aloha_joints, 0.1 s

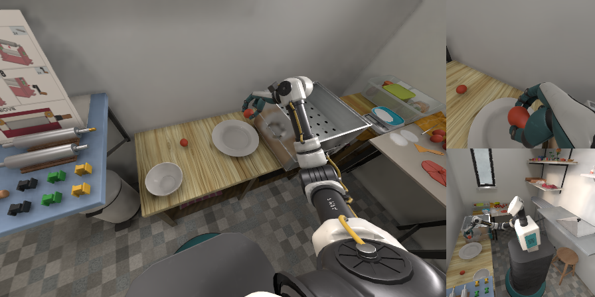R joints 44 41 93 62 -83 10, 607 -368 781, -2 40 -92, 100 9 1, 33, tips 15 23 124, 24 71 125, 7 71 125, -10 41 63, -21 39 57. Torso joints 157. Base. Head -22 42. Camera 184 -36 1229, 51 -28 -82, -36 -93 9
[0.765, 0.716, 1.625, 1.087, -1.452, 0.173, 0.34, 0.015, 0.023, 0.124, 0.024, 0.071, 0.125, 0.007, 0.071, 0.125, -0.010, 0.041, 0.063, -0.021, 0.039, 0.057, 0.157, 0.000, 0.000, 0.000, -0.385, 0.732]

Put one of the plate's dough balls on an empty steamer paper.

[0.776, 0.853, 1.601, 1.210, -1.464, 0.122, 0.33, 0.016, 0.024, 0.124, 0.023, 0.071, 0.125, 0.007, 0.071, 0.125, -0.010, 0.041, 0.063, -0.021, 0.039, 0.057, 0.157, 0.000, 0.000, 0.000, -0.384, 0.732]
